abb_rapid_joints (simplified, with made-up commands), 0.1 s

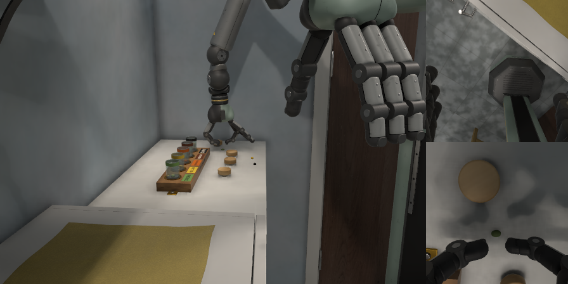R joints 38 93 -108 87 -23 6 -76, 149 -648 21, -5 2 -100, -95 29 5, 17, tips 0 -18 129, 23 100 131, 0 16 131, -23 102 129. L joints 108 47 -115 124 -74 4 -105, 433 219 290, 0 0 -100, 0 -100 0, 126, tips 0 76 145, 23 -74 147, 0 -74 147, -23 -74 147. Torso joints 853. Base. Camera 711 522 360, -40 -88 -25, -91 41 -2
T_ROB_R: MoveAbsJ [37.8,92.7,-108.1,86.7,-22.5,5.9,-76.0], v10, fine, tool0;
T_ROB_R: g_MoveTo 16.6;
T_ROB_R: Set_thumb [0.0,-18.1,128.6];
T_ROB_R: Set_index [23.0,100.5,131.1];
T_ROB_R: Set_middle [0.0,16.2,130.5];
T_ROB_R: Set_ring [-23.0,102.2,129.2];
T_ROB_L: MoveAbsJ [108.4,46.9,-115.0,124.0,-73.6,4.1,-105.0], v10, fine, tool0;
T_ROB_L: g_MoveTo 126.1;
T_ROB_L: Set_thumb [0.0,75.7,144.9];
T_ROB_L: Set_index [23.0,-74.1,146.5];
T_ROB_L: Set_middle [0.0,-74.1,146.5];
T_ROB_L: Set_ring [-23.0,-74.1,146.5];
Set_torso [853.5];
Set_base [0.0,0.0,0.0];

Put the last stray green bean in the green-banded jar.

T_ROB_R: MoveAbsJ [37.1,91.3,-108.5,85.3,-21.5,6.1,-75.5], v60, fine, tool0;
T_ROB_R: g_MoveTo 19.5;
T_ROB_R: Set_thumb [0.0,-20.1,128.5];
T_ROB_R: Set_index [23.0,103.5,128.1];
T_ROB_R: Set_middle [0.0,18.2,130.5];
T_ROB_R: Set_ring [-23.0,101.5,129.8];
T_ROB_L: MoveAbsJ [108.4,46.7,-115.0,123.9,-73.6,4.2,-105.0], v10, fine, tool0;
